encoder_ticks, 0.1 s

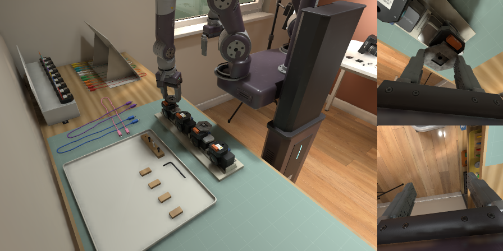R joints -39 19 15 106 0 40 39, 348 45 220, 0 0 -100, 0 100 0, 94. L joints 52 21 22 132 47 13 -158, 234 353 120, 9 -15 -98, 86 50 0, 54. Torso joints 763. Base. Camera -533 795 657, 65 -45 -62, -57 -82 0
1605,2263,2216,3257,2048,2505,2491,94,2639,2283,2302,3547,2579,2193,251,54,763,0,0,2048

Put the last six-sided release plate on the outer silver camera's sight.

1605,2277,2185,3275,2048,2503,2490,94,2638,2255,2353,3517,2561,2198,270,44,761,0,0,2048
